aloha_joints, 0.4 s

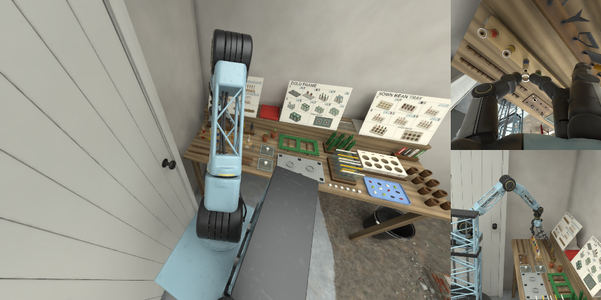R joints 69 40 13 94 -11 47 77, 421 -616 163, 1 0 -100, -62 -78 -1, 13, tips 0 -20 175, 30 103 174, 0 16 178, -30 99 175. Torso joints 564. Base. Head -63 49. Camera -25 133 873, 30 -59 -75, -89 -45 0
[1.209, 0.695, 0.235, 1.644, -0.195, 0.825, 1.346, 0.08, 0.000, -0.020, 0.175, 0.030, 0.103, 0.174, 0.000, 0.016, 0.178, -0.030, 0.099, 0.175, 0.564, 0.000, 0.000, 0.000, -1.100, 0.851]

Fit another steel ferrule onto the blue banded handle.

[1.200, 0.724, 0.222, 1.648, -0.198, 0.791, 1.348, 0.00, 0.000, -0.015, 0.174, 0.030, 0.108, 0.170, 0.000, 0.007, 0.175, -0.030, 0.099, 0.175, 0.564, 0.000, 0.000, -0.001, -1.098, 0.851]
